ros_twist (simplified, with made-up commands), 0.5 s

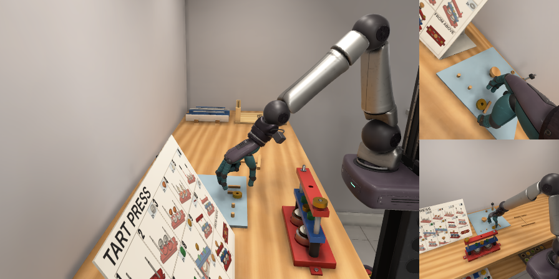R 532 195 57, 0 0 -100, 97 25 0, 64, tips 15 7 124, 24 86 126, 7 86 125, -10 40 66, -22 39 59. Base. Camera 540 1051 488, 8 -94 -32, -100 -9 0

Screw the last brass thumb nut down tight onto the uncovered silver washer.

twist: {linear: {x: 0.001, y: -0.002, z: -0.018}, angular: {x: 0.00, y: 0.00, z: 0.00}}
gripper: {position: 0.048}
thumb: {thumb_x: 0.000, thumb_y: 0.024, thumb_z: 0.000}
index: {index_x: 0.001, index_y: -0.023, index_z: 0.000}
middle: {middle_x: 0.000, middle_y: -0.024, middle_z: 0.000}
ring: {ring_x: 0.000, ring_y: 0.000, ring_z: 0.000}
little: {little_x: 0.000, little_y: 0.000, little_z: 0.000}
cmd_vel: {linear: {x: 0.000, y: 0.000}, angular: {z: 0.000}}
